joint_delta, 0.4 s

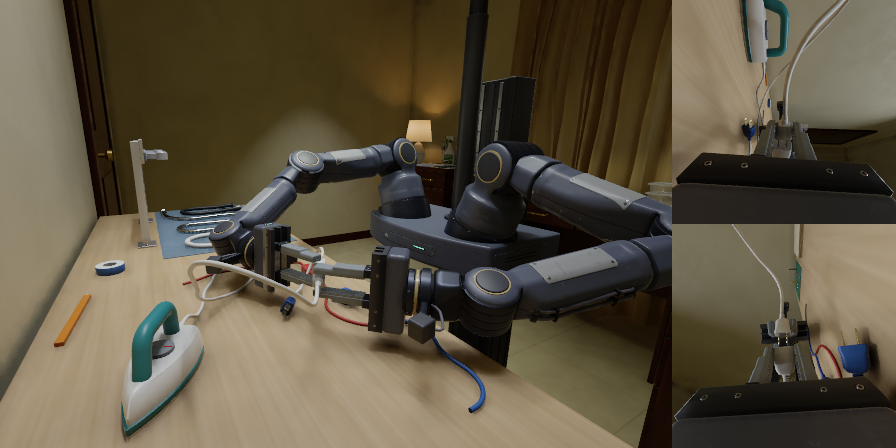R joints -5 97 35 33 34 76 -26, 549 221 83, -36 93 0, 4 2 -100, 29. L joints 83 86 75 98 5 28 -27, 556 275 84, 72 -69 2, -4 -2 100, 24. Torso joints 456. Camera 765 700 282, -47 -85 -23, -88 48 0

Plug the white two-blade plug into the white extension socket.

R500500500500500500500471 L504504504514495479489477
